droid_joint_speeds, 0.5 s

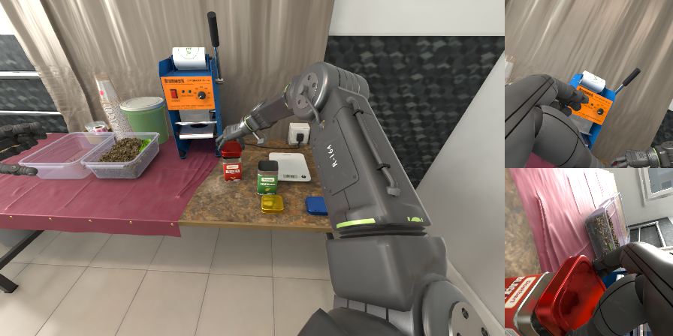R joints -50 146 -4 63 -140 -39 -125, 658 -438 153, 43 -21 -88, 57 82 8, 77, tips 12 -5 104, 20 85 106, 6 84 105, -9 36 47, -19 35 42. L joints 56 17 -18 88 95 -55 28, 588 24 350, -21 -97 -16, -88 25 -39, 81, tips 13 10 103, 18 -89 104, 3 -89 105, -11 -90 102, -24 -88 86. Torso joints 574. Camera 120 -60 513, 61 -55 -57, -67 -74 0

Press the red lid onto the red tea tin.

[-0.02, 0.00, 0.01, -0.04, -0.01, -0.03, -0.01, 0.23, 0.000, 0.000, 0.000, 0.000, 0.000, 0.000, 0.000, 0.000, 0.000, 0.000, 0.000, 0.000, 0.000, 0.000, 0.000, 0.00, 0.00, 0.00, 0.00, 0.00, 0.00, 0.00, 0.00, 0.000, 0.000, 0.000, 0.000, 0.000, 0.000, 0.000, 0.000, 0.000, 0.000, 0.000, 0.000, 0.000, 0.000, 0.000, 0.000]
